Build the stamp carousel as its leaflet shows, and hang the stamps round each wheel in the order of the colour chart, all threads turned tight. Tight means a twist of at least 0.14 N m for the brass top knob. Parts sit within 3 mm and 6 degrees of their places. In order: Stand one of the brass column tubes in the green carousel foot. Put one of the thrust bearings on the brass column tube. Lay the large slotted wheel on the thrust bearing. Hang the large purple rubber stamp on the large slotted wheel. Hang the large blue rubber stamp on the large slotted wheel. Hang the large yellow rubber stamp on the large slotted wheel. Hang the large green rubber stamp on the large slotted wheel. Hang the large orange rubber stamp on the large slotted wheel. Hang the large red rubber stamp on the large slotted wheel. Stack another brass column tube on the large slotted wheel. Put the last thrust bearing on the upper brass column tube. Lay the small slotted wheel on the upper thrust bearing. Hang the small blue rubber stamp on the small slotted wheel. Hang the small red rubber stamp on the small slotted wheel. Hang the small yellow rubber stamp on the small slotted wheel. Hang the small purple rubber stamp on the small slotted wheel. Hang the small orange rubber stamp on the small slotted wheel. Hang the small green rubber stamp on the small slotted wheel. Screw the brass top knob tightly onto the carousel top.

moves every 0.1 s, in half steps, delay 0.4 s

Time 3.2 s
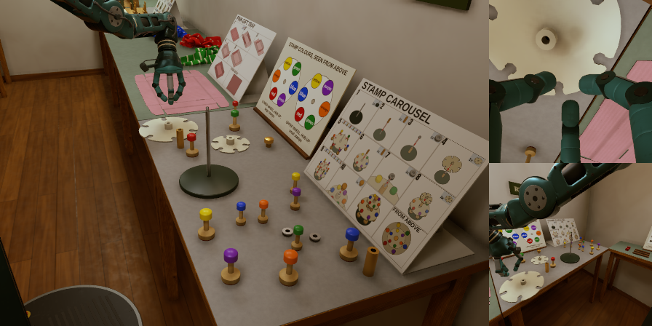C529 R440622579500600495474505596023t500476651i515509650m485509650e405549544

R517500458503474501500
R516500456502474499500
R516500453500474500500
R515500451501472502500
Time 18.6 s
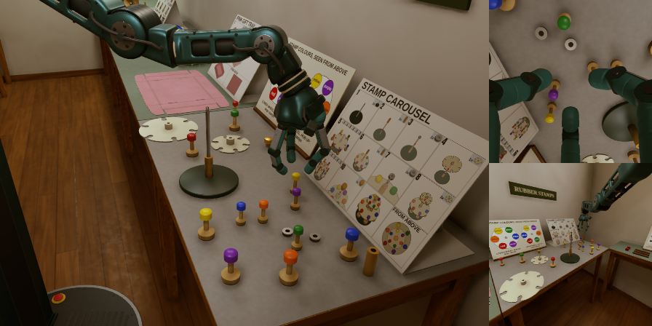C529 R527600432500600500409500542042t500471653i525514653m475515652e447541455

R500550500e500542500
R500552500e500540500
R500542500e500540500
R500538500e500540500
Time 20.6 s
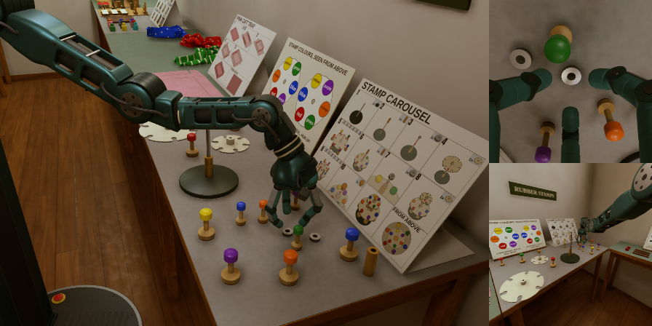C529 R527633431500600500409500541042t500471653i525514653m475515652e447575455

R487538494
R496536498t500503500i497498500m502499500
R500530500t500505500i495497500m504498500
R501518502t500505500
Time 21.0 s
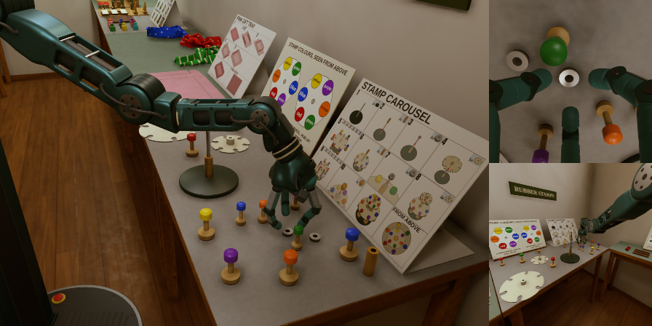C529 R526635431500600500409500541042t500471653i525514653m475515652e447575455

Rt500505500i495497500m504498500
R498506501t500505500m504498500
Ri497498500m504498500
Rt500503499i496498499m503498499
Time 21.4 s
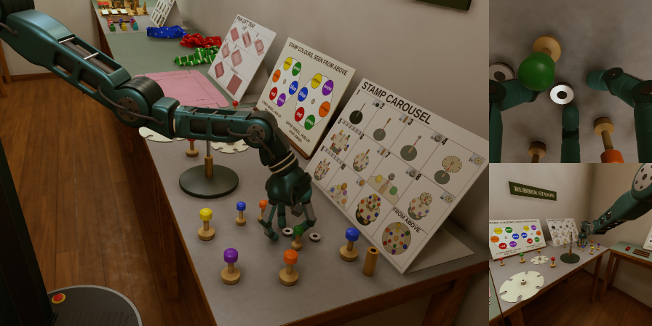C529 R525642430500600500409500542035t500474653i522513653m477513652e446577454

Rt500504498i494497498m505497498
hold
Rt500504499
hold
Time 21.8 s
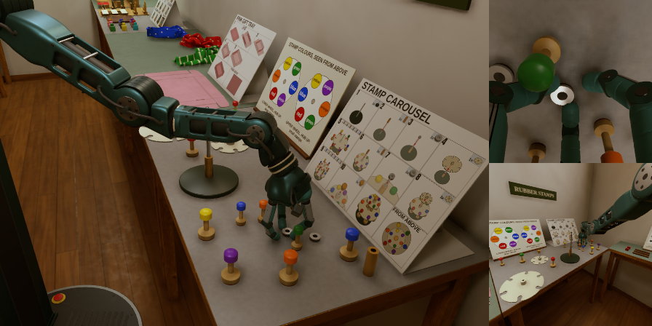C529 R525642430500600500409500542026t500479653i518511653m481511652e446577454

hold
R498498501e500494500
R498484501e500480500
R500468500e500466500
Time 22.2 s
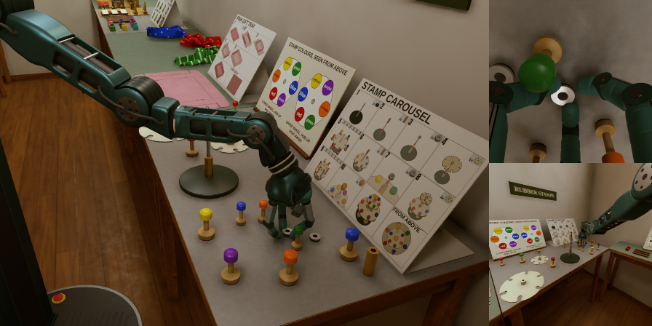C529 R525642430500600500409500542021t500480652i513508651m482511652e446577454

R500454500e500460500
R498446501e498460501
R498448501e498458501
R500454500e500456500
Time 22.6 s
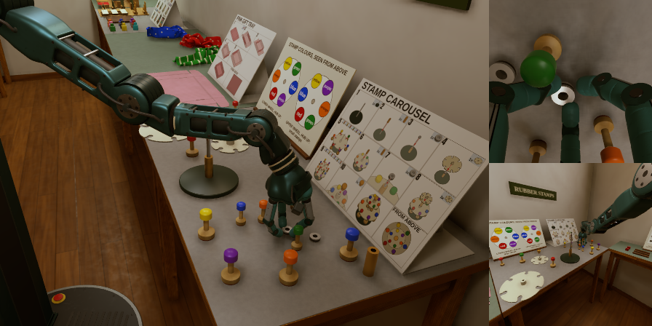C529 R525640431500600500409500542021t500481652i513508651m481511652e446575454

R500458500e500458500
R500458500e500458500
R500460500e500456500
R500458500e500456500
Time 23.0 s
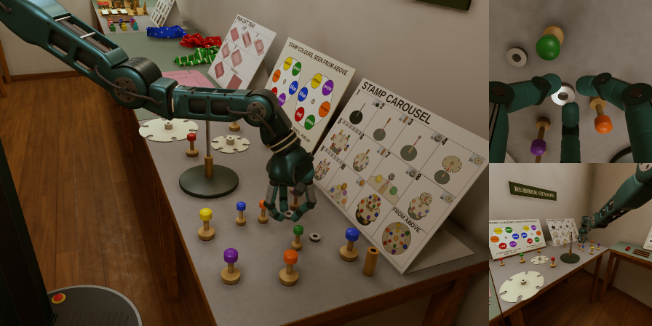C529 R525629431500600500409500541021t500481652i513508651m481511652e446567454

R500458500e500458500
R500458500e500460500
R500460500e500460500
R500464500e500460500
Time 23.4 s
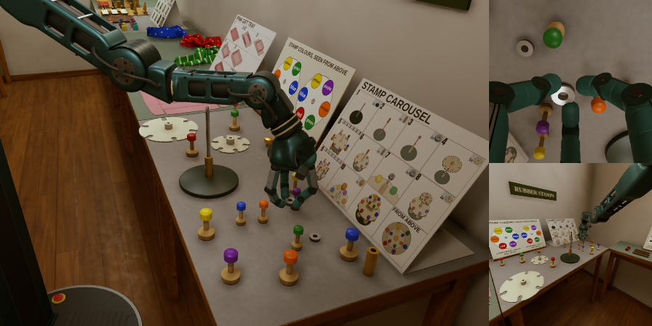C529 R525620431500600500409500541021t500481652i513508651m481511652e446557454

R500474500e502458499
Re502474499
hold
hold
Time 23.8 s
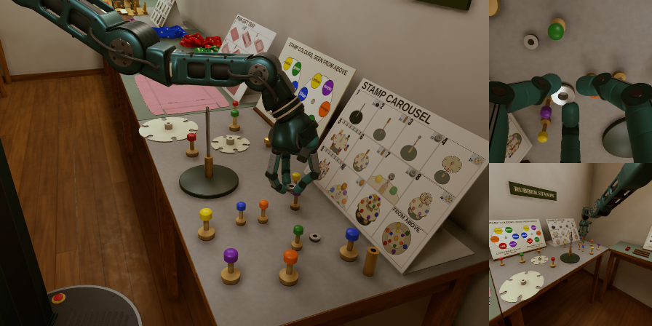C529 R525611431500600500409500542021t500481652i513508651m481511652e446549454

hold
hold
R484490516
R468480536500498500500
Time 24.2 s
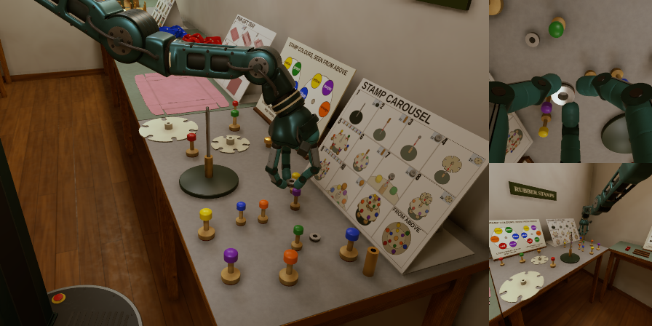C529 R525609431500600500409500542021t500481652i513508651m481511652e446543454

R450472553500496500500
R441464565500496500500
R434462572500496500500
R431460576501496502500
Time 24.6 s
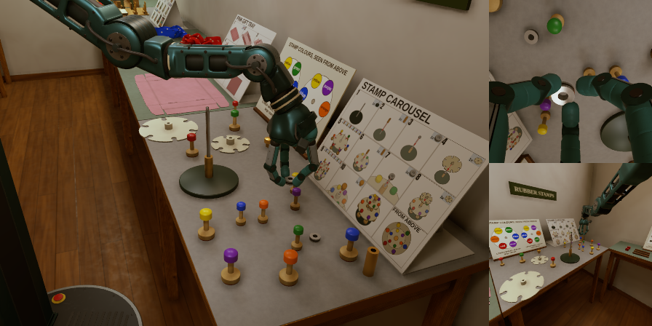C529 R523608433500600500409500541021t500481652i513508651m481511652e444546455

R431460576501496502500
R431462576501496502500
R433462575501496502500
R433460575501496502500
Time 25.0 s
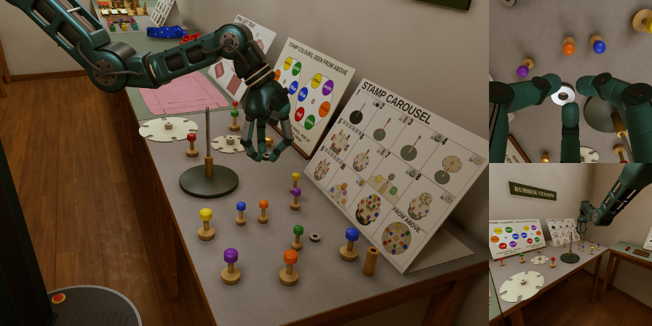C529 R511600446501600500408501539021t500481652i513508651m481511652e433561462

R433460575
R433460575500498504500
R439464569500496504500
R445468561
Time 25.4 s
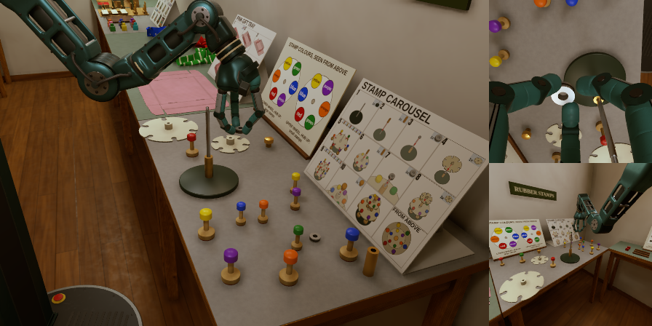C529 R496592462501600500407501536021t500481652i513508651m481511652e424569470

R458476546
R473484532
R489492516
hold
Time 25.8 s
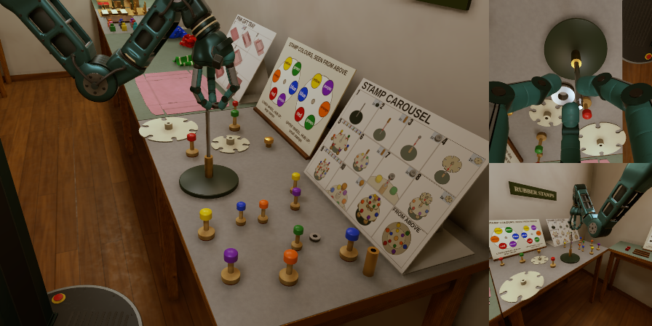C529 R482584477500600500406500534021t500481652i513508651m481511652e419572477

Rm505498498
hold
hold
R499510498
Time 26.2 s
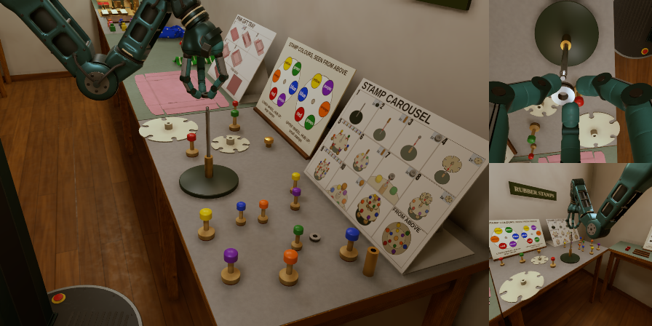C529 R477581483500600500406500534021t500481652i513508651m481511652e418573481

R501520497503500501500
R501524497m505498498
R502520499m505499498
R502516499m505499498
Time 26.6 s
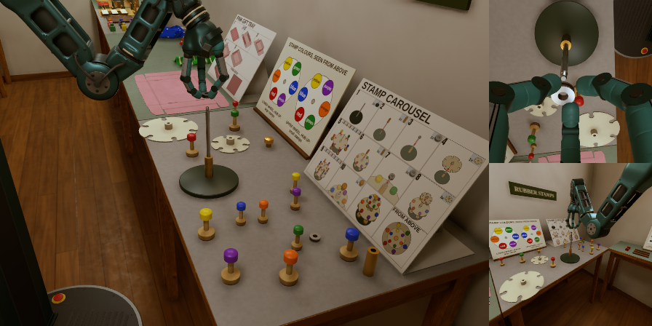C529 R477581483500600500406499534021t500481652i513508651m481511652e418572481

R501512502t500503499m505499498
R500510500m505499499
R500512500m505499499
R500514500m505499499
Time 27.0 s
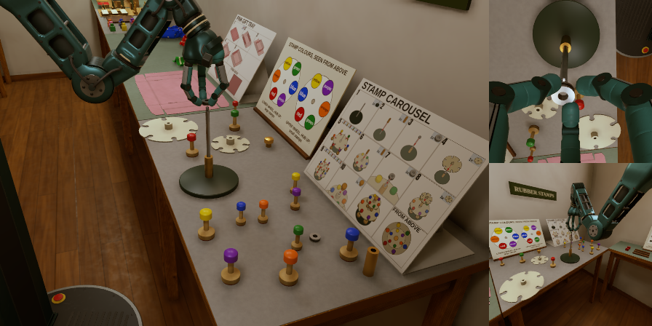C529 R477586483499600501406499534021t500481652i513508651m482511652e415574480

R500516500t500502499m505499498
R500514500m504499498
R500512500t500501499i501501500m504500498
R500508500m503500499
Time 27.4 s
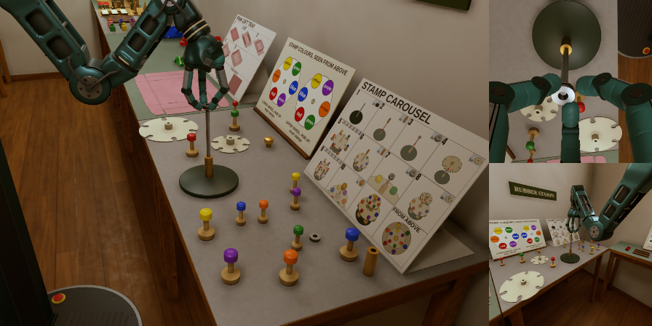C529 R478588483499600501406499534021t500481652i513508651m481511652e414575480

Rt500503499i499500500m505499499
Rm505499499
Rm505499498
R500502500t500503499m506499498
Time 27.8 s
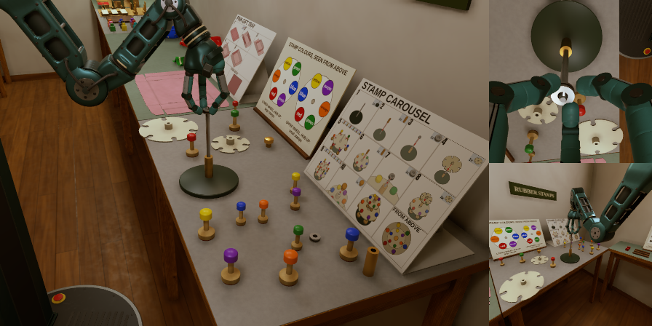C529 R478591483499600501406499534022t500480652i514508651m482511652e412576479

R500514500501500497500m505499498
R499528498504500495500m505499498
R498536497509500488500m505499498
R498540497517500481500m505499498
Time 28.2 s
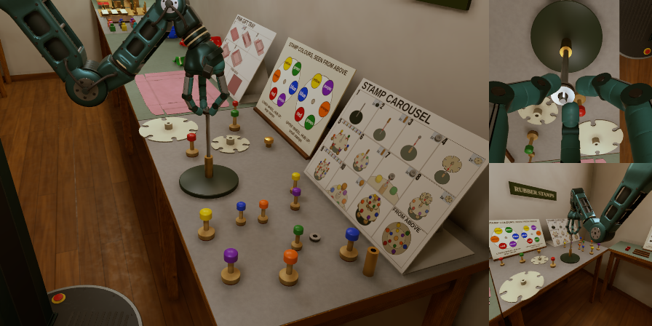C529 R478592483499600501406499534021t500480652i513507651m482511652e412576479

R495546496521500473500m505499498
R495552496522500471500t500502499m505499498
R495552496523500472500m505499498
R495548496522500475500m505499498
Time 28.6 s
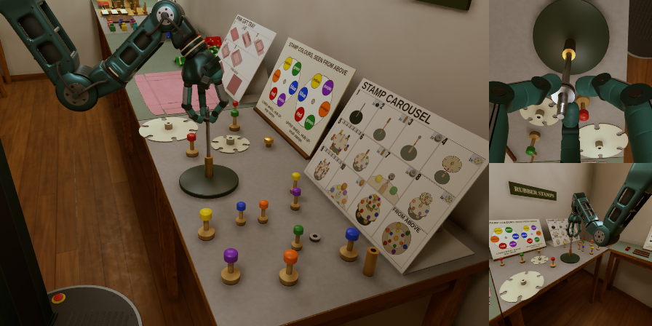C529 R478598483505600506406503533020t500481652i513507651m481511652e407578478

R498542497517500481500t500503499m506499498
R499540498509500488500t500504499i499499499m506498498
R500546500m506498498
R500552500m506498498
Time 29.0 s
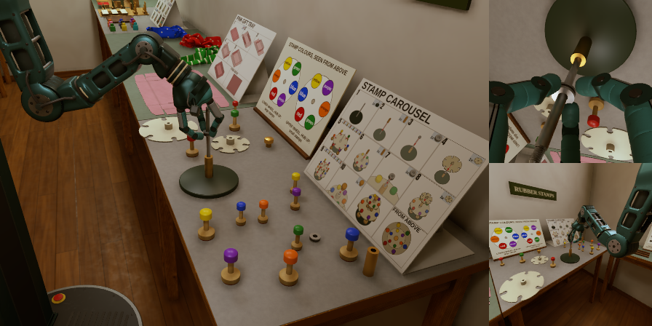C529 R477608483525594522408516535020t500480652i513507651m482511652e389583473

R500544500m506499498
R500532500t500503499m504499499
R500516500t500501500m502500500
R500506500t500499500i501500500m499500500
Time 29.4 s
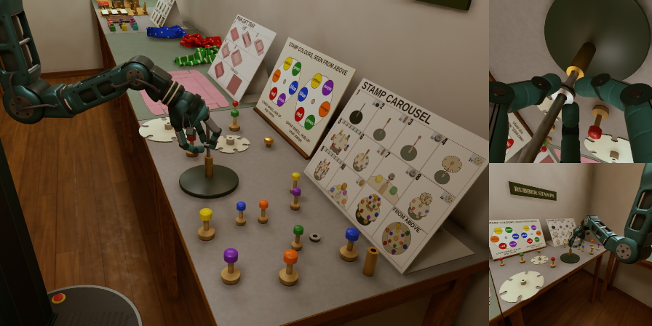C529 R477617483532591528409521536020t500481652i512507650m482511652e379584473

Rt500498500i502501500
Rm499501499
Rt500498500i503502501m498501500
Rt500494500i507504501m495503500
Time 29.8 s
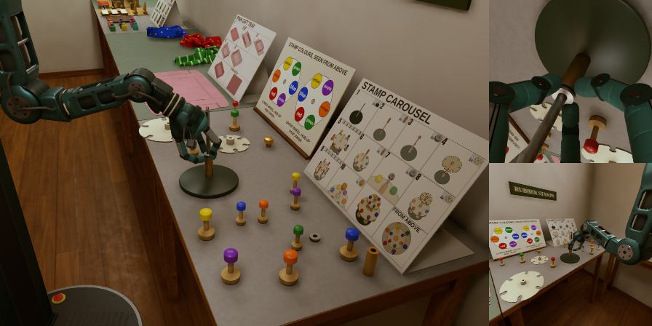C529 R477623483532591528409521536020t500480653i512507650m481511652e378584473

Rt500492500i510506502m493504501
Rt500493500i510506502m495503501
Rm498501500
hold
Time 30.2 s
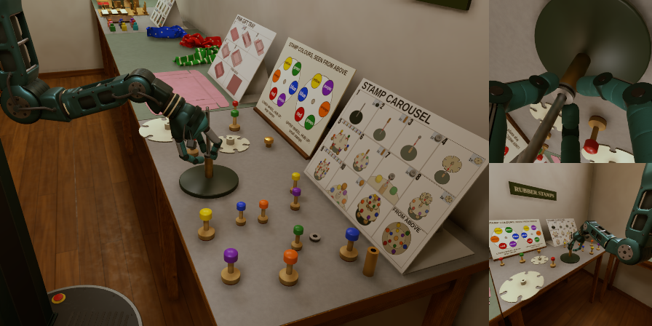C529 R477623483532591528409521536025t500478653i514508650m479512652e378584473

Ri502501500
hold
hold
R491478493
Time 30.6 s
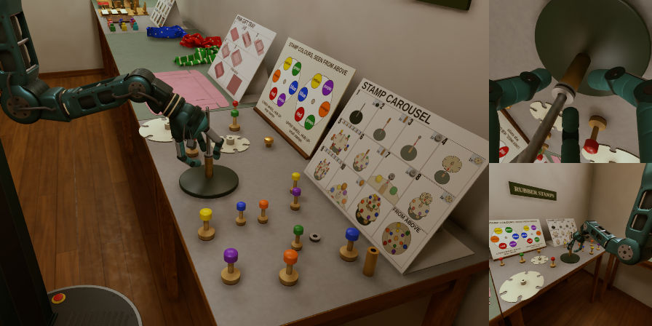C529 R477623483532591528409521536043t500470653i525514652m474515652e378584473

R485456486
R480444482
R479444484t500503500i498499500m502499500
R477454493497504507500t500503499i497498499m503498499
R477470504493506511500t500505498i495497498m505497498
R469474523487508517500t500501500i499500500m501500500
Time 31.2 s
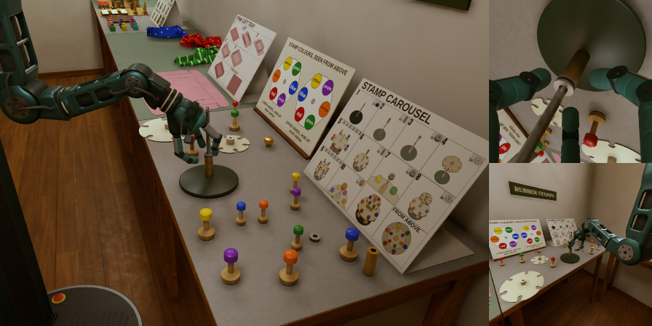C529 R476619481532591528409521536043t500470653i526515652m474515652e377584473

R457478542484510524500t500503499i497498499m503498499
R447484564484510524500t500499501i501501501m498501501
R447494583483508522500
R452502596484506521500
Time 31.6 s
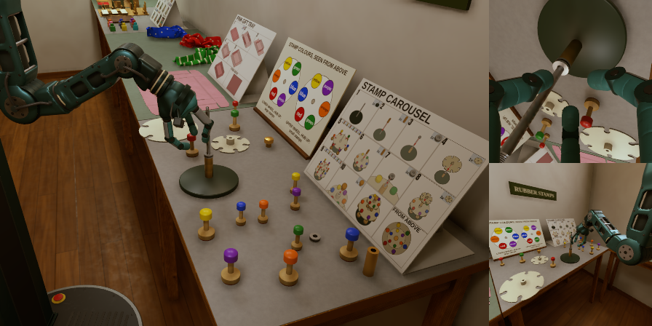C529 R471610479530592526409519537039t500472652i524514652m476514652e377584473

R458510602487502517500
R464514603491498512500
R468516603493498511500
R472518605494496510500
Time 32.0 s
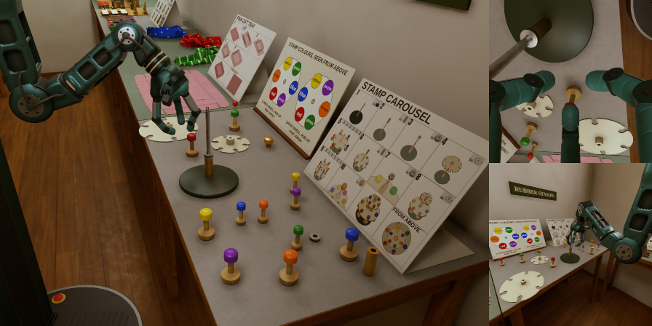C529 R460606492515598512410509542036t500474652i523513652m477513652e381584475

R474520604497496507500
R474522604499496505500
R474524601499494505500
R474528601499494505500
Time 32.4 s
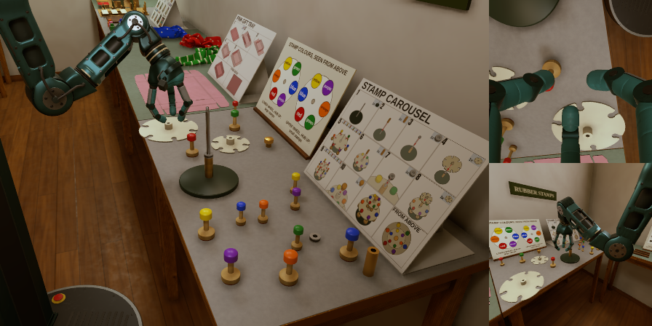C529 R452608513506600503410504542037t500473652i523513652m476514652e387583483

R476532600499494503500
R477538598501494502500
R477542595501494502500
R481546581
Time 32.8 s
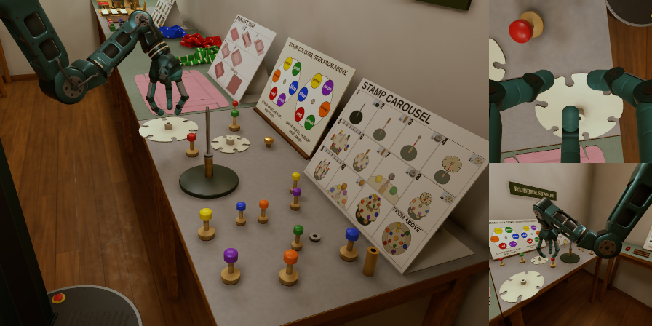C529 R446613535501600500408501539037t500473652i523513652m476514652e392580494

R483546566502496499500
R488538547
R494526529
R498514513
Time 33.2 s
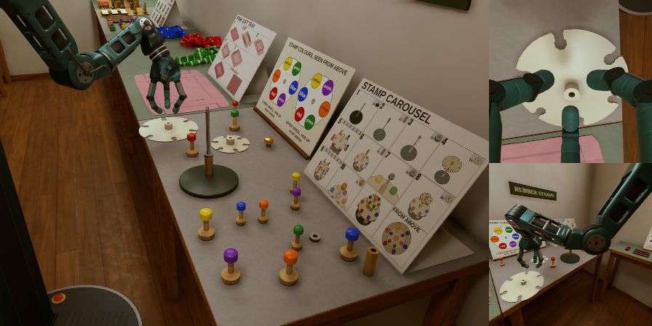C529 R441621557499600499406500535038t500473652i523513652m476514652e394575506

hold
hold
hold
R500512500
